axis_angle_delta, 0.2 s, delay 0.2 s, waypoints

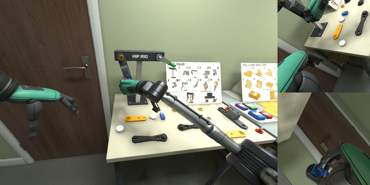R 705 -49 191, 100 -3 1, 3 94 -34, 14, tips 15 30 124, 23 59 124, 5 58 124, -11 43 56, -22 42 51. L 484 195 160, 0 0 -100, -75 67 0, 96, tips 15 12 123, 21 -106 124, 4 -106 125, -13 -107 122, -28 -104 102. Base. Camera 210 -16 405, 86 -16 -48, -16 -99 4

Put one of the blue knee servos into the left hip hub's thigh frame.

right position: 0.2 0.0 0.0; rotation: 0.43 0.87 -0.23 0.4; gripper: 1.4; thumb: 0.0 -0.1 0.0; index: 0.0 0.1 0.0; middle: 0.0 0.1 0.0; ring: 0.0 0.0 0.0; little: 0.1 -0.1 0.1
left position: 0.2 0.1 -0.2; rotation: -0.30 0.95 0.02 0.2
base: 0.0 0.0 0.0
